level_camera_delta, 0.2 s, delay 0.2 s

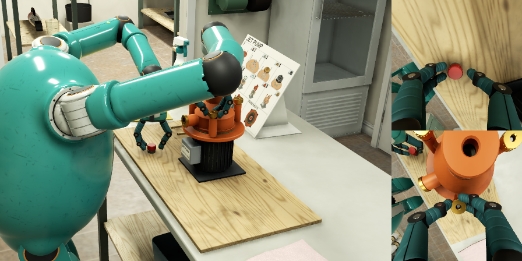R 67 582 1408, 2 98 19, 100 -3 7, 14, tips 0 -16 143, 12 10 145, -12 21 146. L -113 774 1571, -1 100 1, 100 1 -1, 38, tips 0 28 146, 12 -27 147, -12 -27 147. Base. Camera 813, 2 42 91, 100 -4 0

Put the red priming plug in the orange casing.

R501500494500501501501t500499500i500501500m500501500 L500498499500499500469t500490500i500509500m500510500 B500500500
